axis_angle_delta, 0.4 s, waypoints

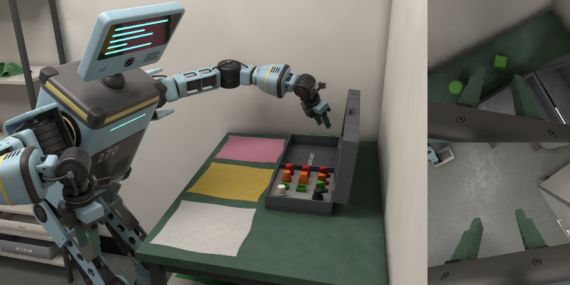R 383 -415 115, 0 1 -100, 97 -22 0, 48. L 615 666 97, 25 47 -85, 87 -48 -1, 38. Base. Camera 1105 -1007 718, -48 79 -37, 86 50 -5

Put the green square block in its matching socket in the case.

right position: 0.0 0.0 0.0
left position: 0.8 1.5 -1.2; rotation: 0.56 -0.65 -0.52 0.2
base: 0.0 0.0 0.0
